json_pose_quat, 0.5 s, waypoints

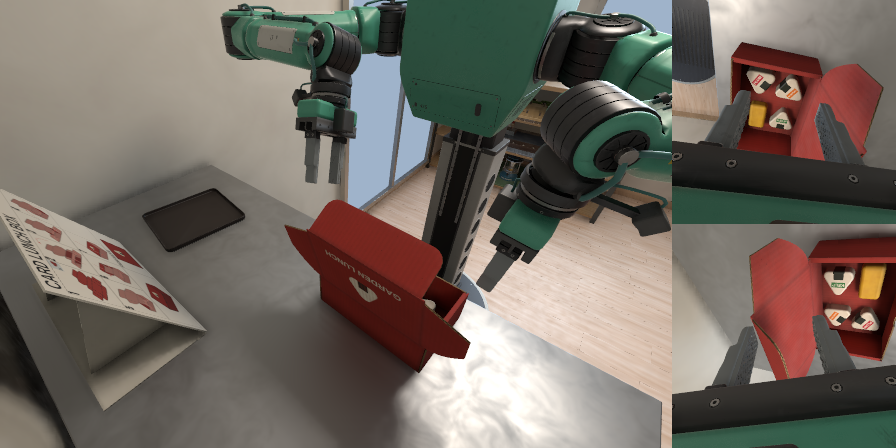R 588 -8 284, 40 25 -88, -91 0 -42, 52. L 555 300 247, -1 -14 -99, 100 4 -1, 62. Base. Camera 940 350 570, -58 -54 -62, -68 73 0
{"right": {"position": [0.588, -0.008, 0.284], "rotation": [0.238, -0.706, 0.664, -0.062], "gripper": 0.052}, "left": {"position": [0.555, 0.300, 0.247], "rotation": [0.046, 0.692, 0.718, -0.054], "gripper": 0.062}, "base": [0.000, 0.000, 0.000]}

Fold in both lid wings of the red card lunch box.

{"right": {"position": [0.661, -0.053, 0.242], "rotation": [0.138, -0.671, 0.685, 0.249], "gripper": 0.057}, "left": {"position": [0.645, 0.335, 0.244], "rotation": [0.122, 0.646, 0.710, -0.251]}}
